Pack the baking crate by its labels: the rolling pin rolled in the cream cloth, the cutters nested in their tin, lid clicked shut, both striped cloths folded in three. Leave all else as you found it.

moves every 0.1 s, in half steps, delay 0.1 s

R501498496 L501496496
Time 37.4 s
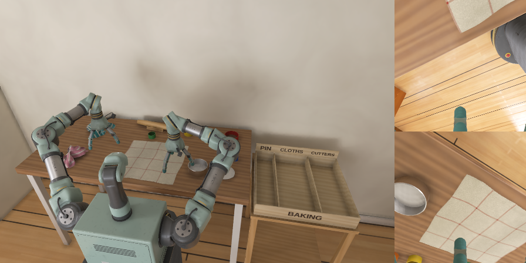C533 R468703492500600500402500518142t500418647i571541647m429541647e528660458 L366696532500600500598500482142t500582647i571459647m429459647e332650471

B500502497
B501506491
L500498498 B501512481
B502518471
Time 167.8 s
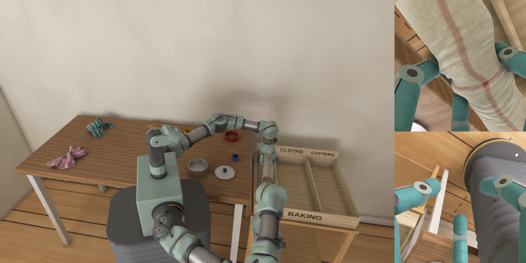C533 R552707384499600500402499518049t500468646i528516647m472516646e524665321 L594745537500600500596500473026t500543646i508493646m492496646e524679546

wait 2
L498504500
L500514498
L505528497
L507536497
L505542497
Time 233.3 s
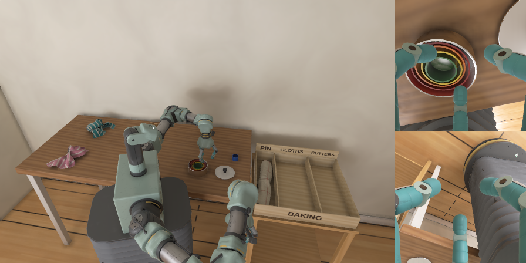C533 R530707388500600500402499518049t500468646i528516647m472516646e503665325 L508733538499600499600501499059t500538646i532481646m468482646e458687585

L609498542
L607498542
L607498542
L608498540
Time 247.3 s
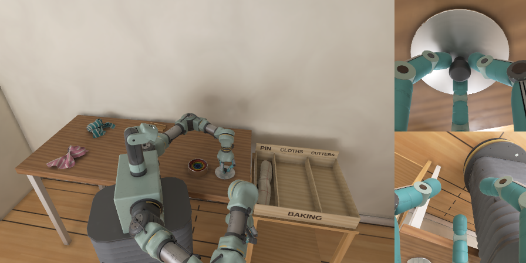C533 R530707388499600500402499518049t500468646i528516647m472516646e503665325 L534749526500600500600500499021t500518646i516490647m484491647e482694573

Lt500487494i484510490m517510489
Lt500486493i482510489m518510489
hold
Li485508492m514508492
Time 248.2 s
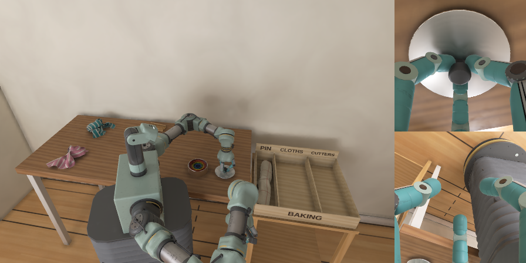C533 R530707388499600500402499518049t500468646i528516647m472516646e503665325 L534749526500600500600500499013t500515645i513493645m488494645e482694573

L489446502
L481436504
L468434507
L457440508
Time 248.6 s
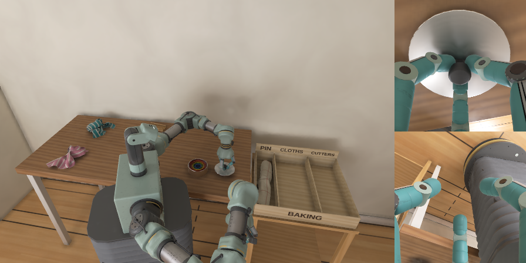C533 R530707388499600500402499518049t500468646i528516647m472516646e503665325 L534743526500600500600500499013t500515645i513492645m488493645e481690573

L444454510
L436468510
L429482512
L427492514i485509491
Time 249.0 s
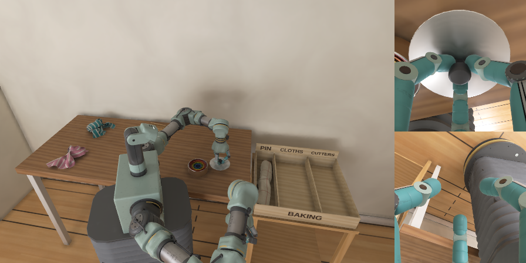C533 R530707388499600500402499518049t500468646i528516647m472516646e503665325 L526734527501600500600499499013t500515645i513492645m488493645e476685577

L423496513
L423498513
L423498513
L423498513
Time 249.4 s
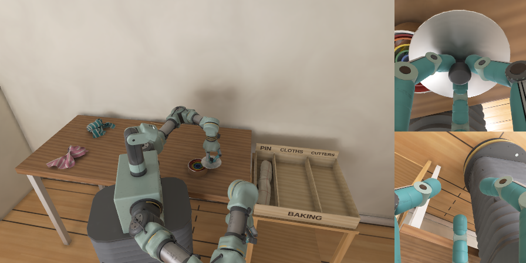C533 R530707388499600500402499518049t500468646i528516647m472516646e503665325 L513733529501600500600499499013t500515645i513493645m488494645e467686581

L425502513
L427506512
L440508511
L455508506
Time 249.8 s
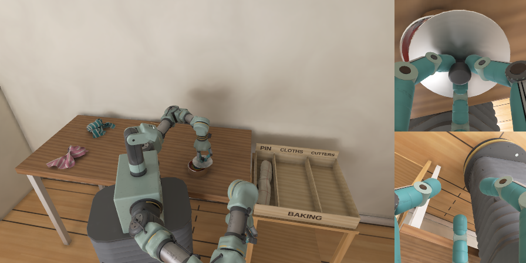C533 R530707388499600500402499518049t500468646i528516647m472516646e503665325 L500733531501600500600499499013t500515645i513493645m488494645e457687586

L477504503
L490502500
hold
hold
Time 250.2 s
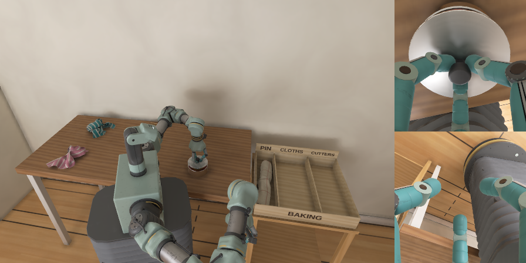C533 R530707388499600500402499518049t500468646i528516647m472516646e503665325 L495735532501600500600499499013t500515645i513493645m488494645e452688587

hold
L496502501t500488494i486510491m513508493
L496506501
L496510501
L498512500500500498500
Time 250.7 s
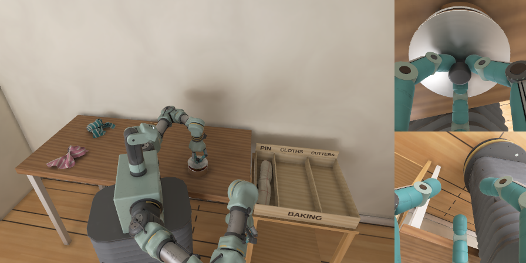C533 R530707388499600500402499518049t500468646i528516647m472516646e503665326 L494735532500600500600500499013t500515645i513493645m488494645e452689587

L498512500
L498512500
L498510500500500498500
L498510500
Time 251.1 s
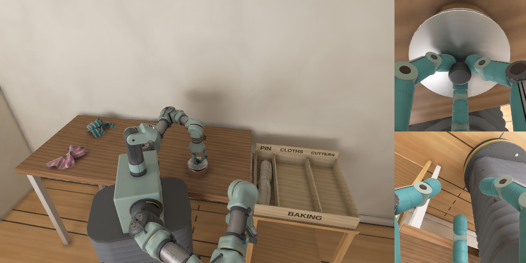C533 R530707388499600500402499518049t500468646i528516647m472516646e503665325 L494738533501600500600499499013t500515645i513493645m488494645e451690587

L496510499
L496510499
L498508500
hold
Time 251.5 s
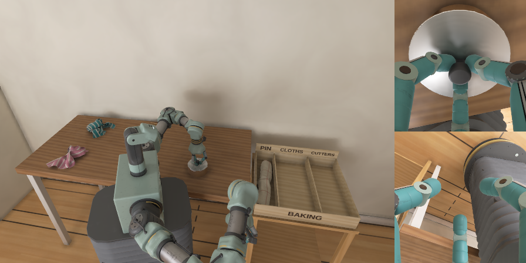C533 R530707388499600500402499518049t500468646i528516647m472516646e503665325 L494740533502600500600498499013t500515645i513493645m489494645e451691587

hold
L499504498
L499506498
L499508498
hold
L500510500
L500512500
hold
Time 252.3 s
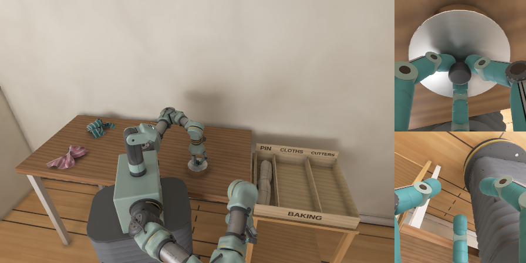C533 R530707388500600500402499518049t500468646i528516647m472516646e503665326 L494740532502600500600498499013t500515645i513493645m489493645e451691587

hold
Lt500489495i484509491m515509491
hold
hold
L499512498
L499516498
hold
L498518500
L498520500
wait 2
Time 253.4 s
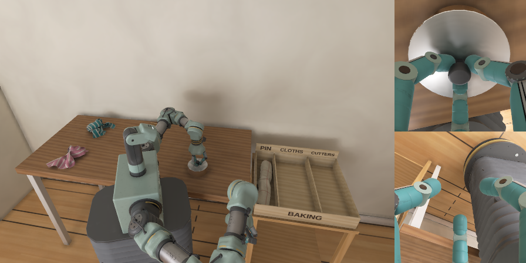C533 R530707388500600500402500518049t500468646i528516647m472516646e503665326 L494740532502600501600498500012t500515645i513492644m489493644e451691587

hold
L498514500
L498508500
L498504500
L498498500
L498494500
L498490500
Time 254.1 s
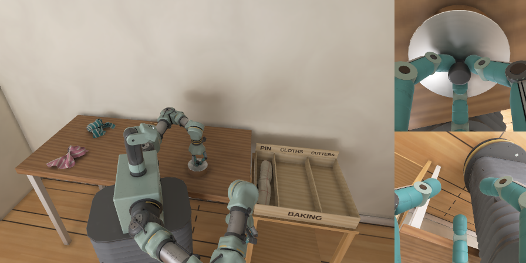C533 R530707388499600500402499518049t500468646i528516647m472516646e503665326 L494740532502600500600498499012t500514645i513492644m489493644e451691587

L498486500
L496484499
L496484499
L498484500
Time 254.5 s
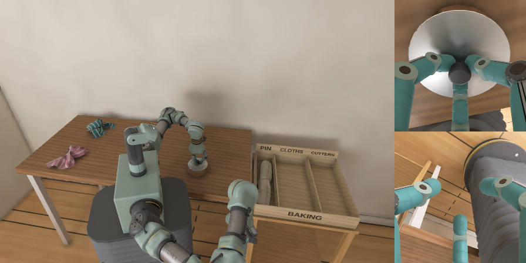C533 R530707388499600500402499518049t500468646i528516647m472516646e503665325 L494739533502600500600498499012t500515645i513493645m489493645e451690587

hold
hold
hold
hold
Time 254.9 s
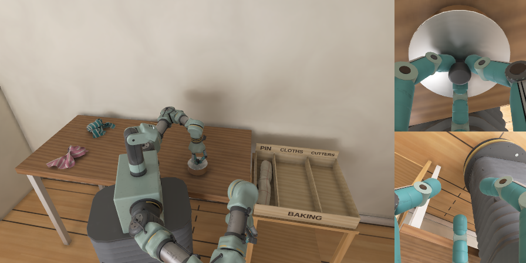C533 R530707388499600500402499518049t500468646i528516647m472516646e503665325 L494738533502600500600498499012t500515645i513493645m489493645e451690587

L502494499
L508490500
L512488501
L514486501
L512486501
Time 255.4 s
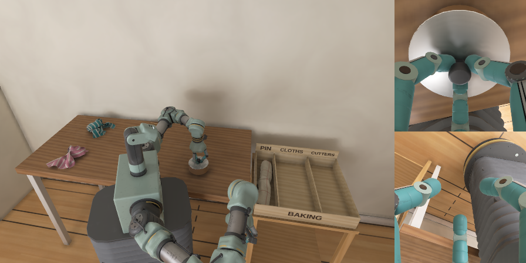C533 R530707388499600500402499518049t500468646i528516647m472516646e503665325 L496736533502600500600498499012t500515645i513493645m489493645e452689587

L512486501
hold
hold
L500496500
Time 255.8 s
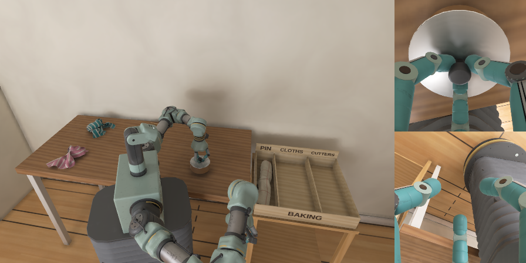C533 R530707388499600500402499518049t500468646i528516647m472516646e503665325 L498735533501600500600499499012t500515645i513493645m489493645e454689587

hold
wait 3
B503498500
B509495500
B516491500
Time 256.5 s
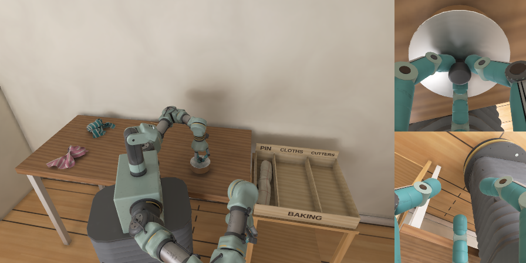C533 R530707388500600500402500518049t500468646i528516647m472516646e503665325 L498735533502600500600498499012t500515645i513493645m489493645e454689586

B523488500
B530484501
B537480501
L499496498 B542477501
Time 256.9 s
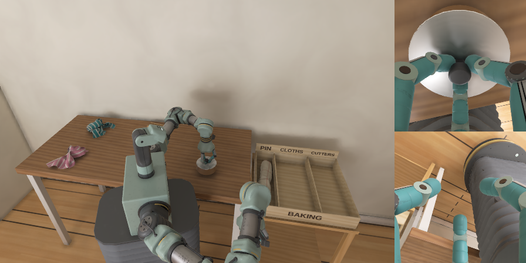C533 R541707385500600500402500518049t500468646i528516647m472516646e512665323 L509735530502600500600498499012t500515645i513493645m489493645e463689583

B547475500
B552472500
B556470501
B560468501
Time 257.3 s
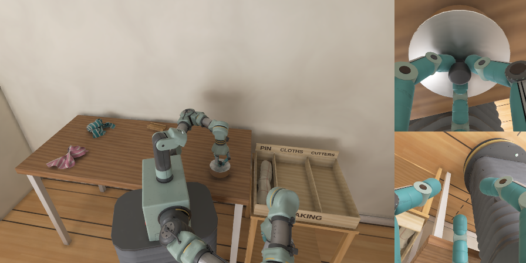C533 R562707378500600500402500518049t500468646i528516647m472516646e532665316 L529735523502600500600498499012t500515645i513493645m489493645e482689577

B562467501
B564465501
B565465501
B566464501
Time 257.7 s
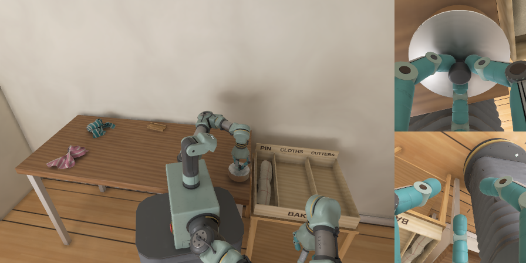C533 R589707369499600500402499518049t500468646i528516647m472516646e558665308 L556735514502600500600498500012t500515645i513493645m489493645e508689568

B565465501
B564465501
B562467500
B560468500
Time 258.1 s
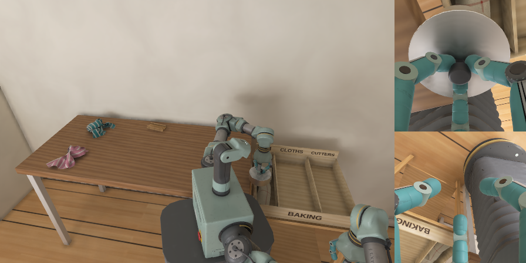C533 R617707360499600500402499518049t500468646i528516647m472516646e587665299 L584735505501600500600499500012t500515645i513493645m489493645e535689559

B556470501
B552472501
B547475501
Li485510491m516508491 B541478500
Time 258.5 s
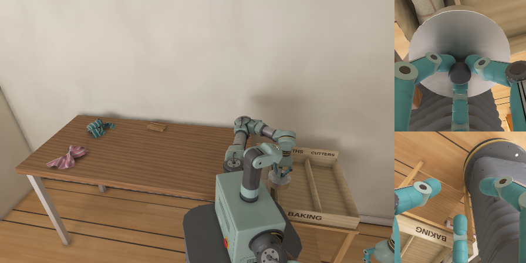C533 R641707352499600500402499517049t500468646i528516647m472516646e611665291 L607735497501600500600499500012t500515645i513493645m489493645e559688551

B535481501
B529484500
B523487500
B516491500
